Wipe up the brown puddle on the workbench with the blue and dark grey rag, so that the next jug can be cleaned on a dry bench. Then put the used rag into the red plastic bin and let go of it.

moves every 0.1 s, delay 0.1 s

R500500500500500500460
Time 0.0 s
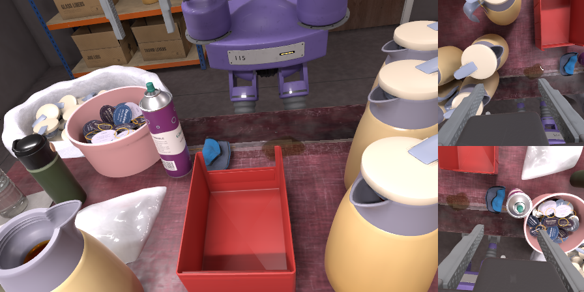C542 R461551382500600500400500507080e473478485 L542538356500600500400500507080e558485458

R505509502497500500460
R513522505493500501460
R520533508489500501470
R524540510486500501500
R526544510485500501500
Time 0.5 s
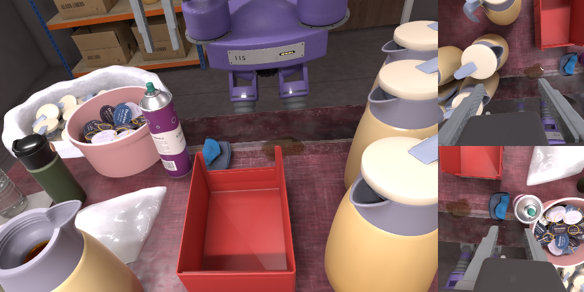C542 R469565385499599484400500507036e474476495 L542538356500600500400500507080e558485458

R527545510486500501500
R526545509486500501500
R524546507486500501500
R522547505488500500500
R519549502490500500500
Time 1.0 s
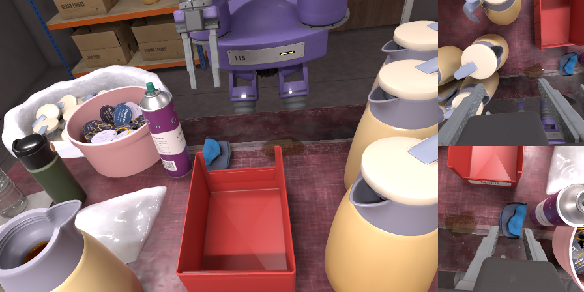C542 R483590389497591459400500507036e473476497 L542537357500600500400500507080e558485458

R514550497492500500500
R510551493495499500500
R505546491497500500500
R502538491499500500500
R500524494
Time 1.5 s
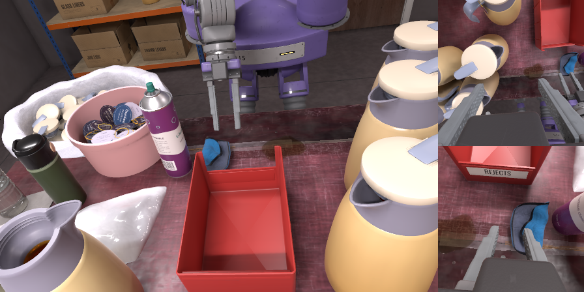C542 R488616386496586449400500507036e479484466 L542538356500600500400500507080e558485458

R499510498
hold
hold
R500501499
R500512496
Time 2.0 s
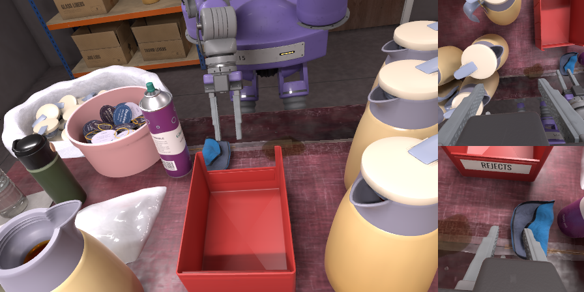C542 R488619385497586450400500507036e479486463 L542537356500600500400500507080e558485458

R500522494
R500523495
R500518498
R500510500
R500503500
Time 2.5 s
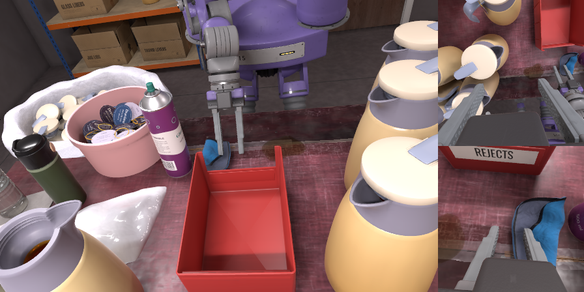C542 R488629383497586450400500507036e481493451 L542538356500600500400500507080e558485458

hold
hold
R500501500501500500464
hold
hold
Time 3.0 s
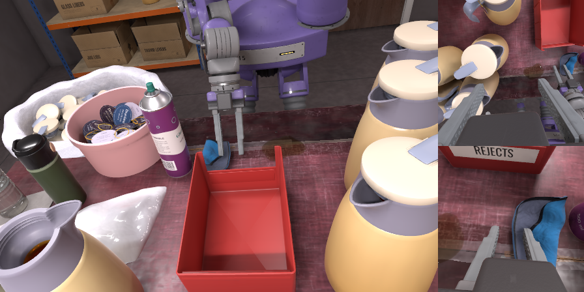C542 R488629383496587450400499507021e481493451 L542538356500600500400500507080e558485458

hold
hold
hold
hold
hold
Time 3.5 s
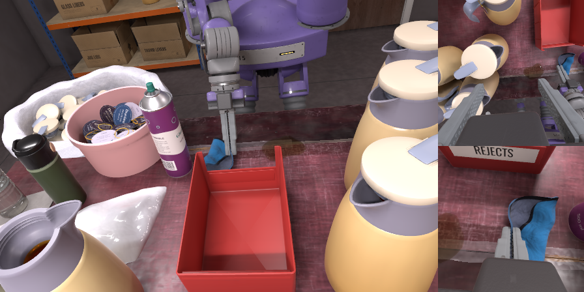C542 R488629383496587450400500507002e481493451 L542538356500600500400500507080e558485458

R509500502
R519500504
R526500506
R529499506500500499500
R529499505
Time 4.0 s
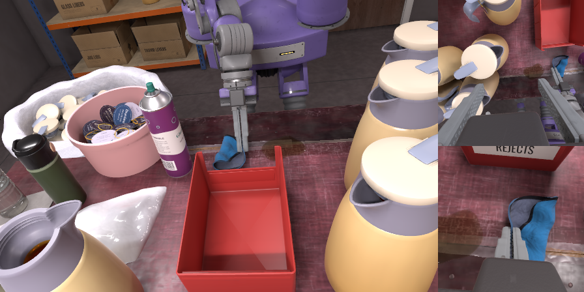C542 R498628385496587450400500507002e486493452 L542538356500600500400500507080e558485458

R526499504
R523499502
R520500501
R518500500
R516500499
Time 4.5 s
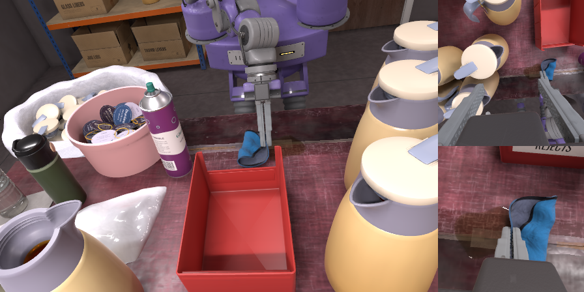C542 R510628387497587450400500507002e491493453 L542538356500600500400500507080e558485458

R515500499
R514500499
R513500499
R514500499
R514500499
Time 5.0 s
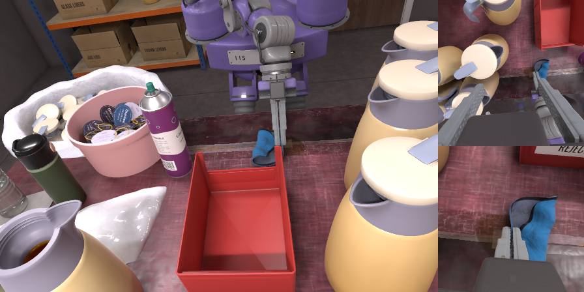C542 R518628386497587450400500507002e495494453 L542538356500600500400500507080e558485458

R513500499
R513500499
R513500499
R514500499
R514500499
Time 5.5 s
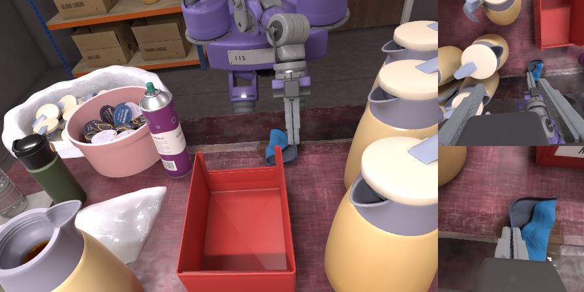C542 R526628386497587450400500507002e498495453 L542538356500600500400500507080e558485458

R514500499
R514500499
R513500499
R514500499
R515498499
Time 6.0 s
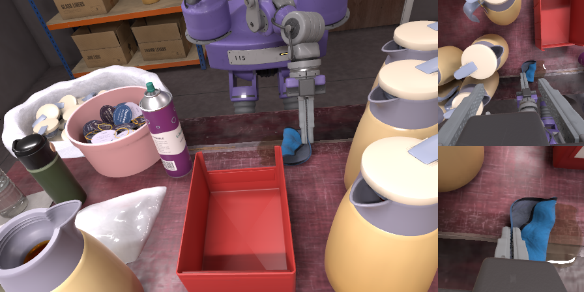C542 R533628385497587450400500507002e501496453 L542538356500600500400500507080e558485458

R516493499
R515482499
R513472499
R511467499
R510467499
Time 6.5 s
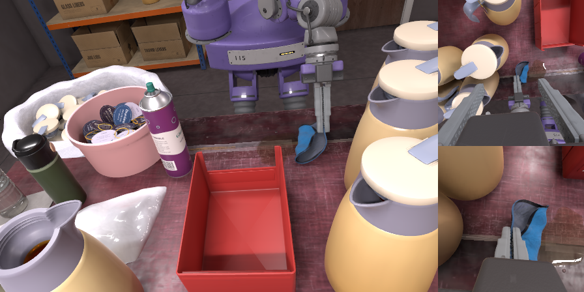C542 R541617385497587451400500507002e499491461 L542538356500600500400500507080e558485458

R509472499
R507478499
R503488500
hold
R500500499
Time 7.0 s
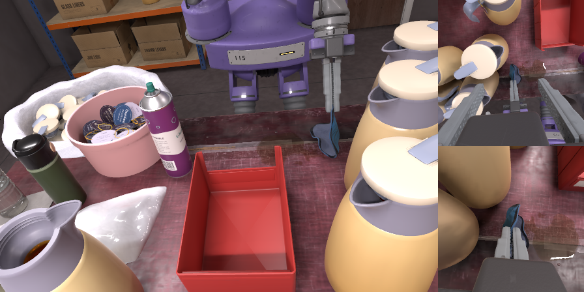C542 R544607385497587450400501507002e495487466 L542538356500600500400500507080e558485458

hold
R500500500
hold
hold
hold
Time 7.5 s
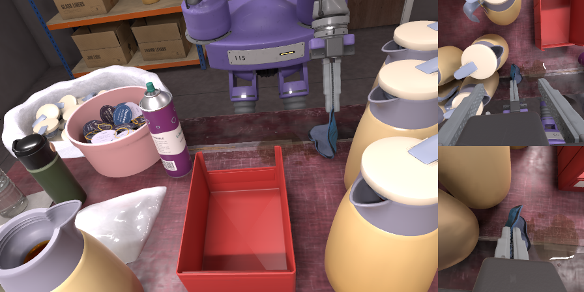C542 R544607384497587450400501507002e495487466 L542538356500600500400500507080e558485458

hold
hold
hold
hold
hold
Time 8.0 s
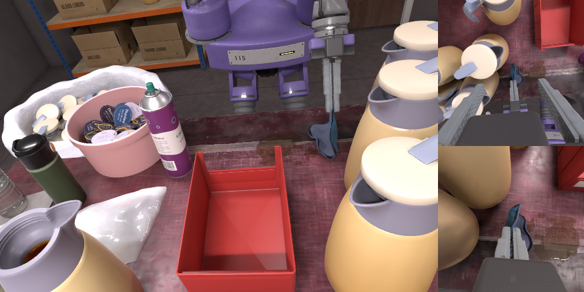C542 R544607384497587450400501507002e495487466 L542538356500600500400500507080e558485458

hold
R493508496
R486517492
R481519493
R479518497
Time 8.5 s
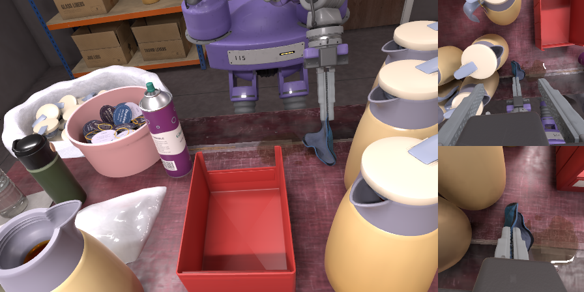C542 R539613382497587450400501507002e496489462 L542538356500600500400500507080e558485458

R479517500
R479515501
R479515501
R478515502
R478514502
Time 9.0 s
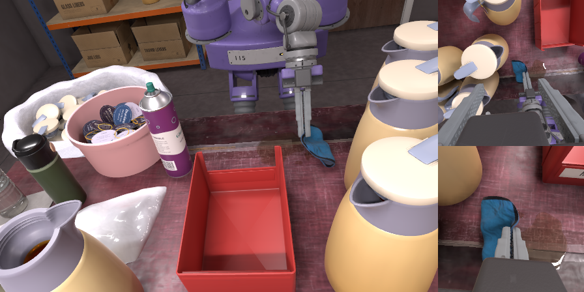C542 R527622382497587450400501507002e495492457 L542538356500600500400500507080e558485458

R479513501
R480510501500501501500
R482507502
R483505502
R485503501
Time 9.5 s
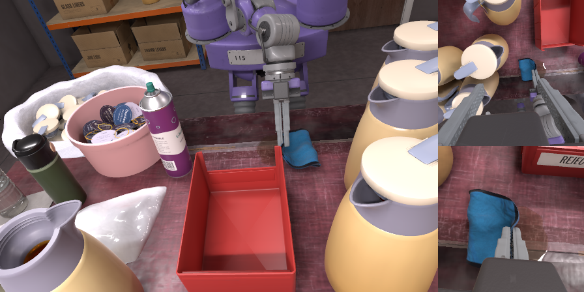C542 R516627383496587450400500508002e493494453 L542538356500600500400500507080e558485458

R491502502
R496501503
R498500505
R499499507
R499500507
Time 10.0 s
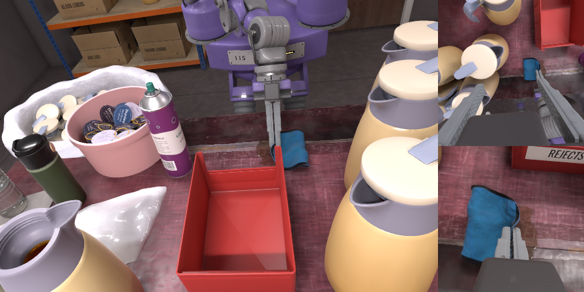C542 R513627386496587450400500508002e492493454 L542538356500600500400500507080e558485458

R499500505
R499500501
R499500496
R498500492
R497500490
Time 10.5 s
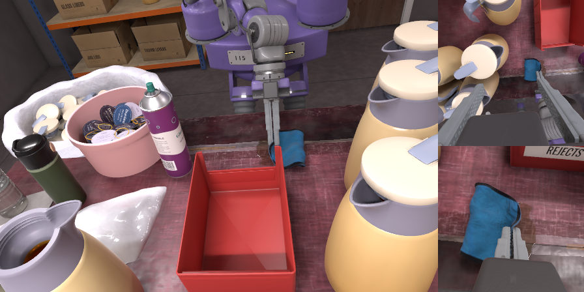C542 R512627385496587450400500508002e492493453 L542538356500600500400500507080e558485458

R498500489
R498500490
R498500491
R498500493
R498500497
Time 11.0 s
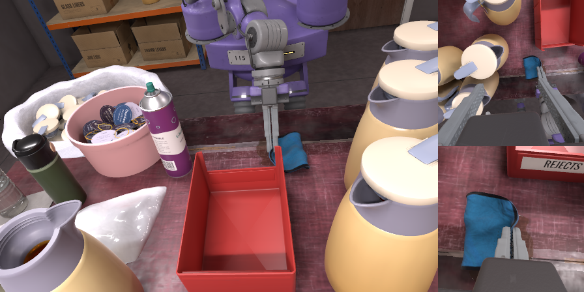C542 R511627379496587450400500508002e491494452 L542538356500600500400500507080e558485458

hold
R499500504
R499500507
R499500510
R500500511
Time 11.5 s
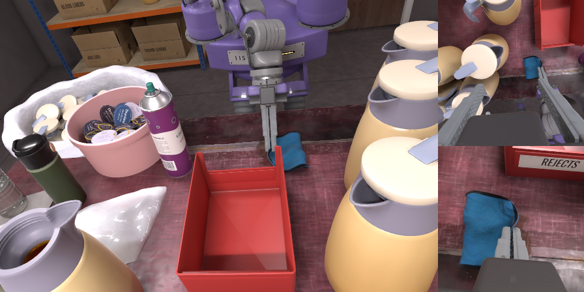C542 R511627382496587450400500508002e491493453 L542538356500600500400500507080e558485458

R500500511
R499500511
R499500509
R499500506
R498500502
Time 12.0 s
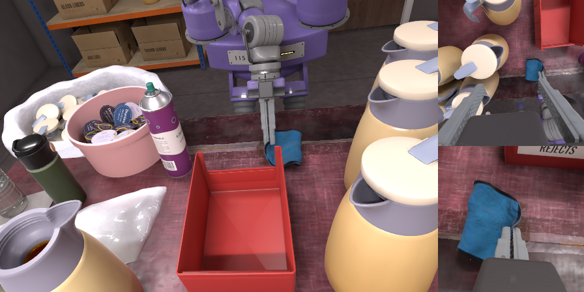C542 R510627387496587450400500508002e491493454 L542538356500600500400500507080e558485458

R498500499
R498500495
R498500492
R498500489
R498500488
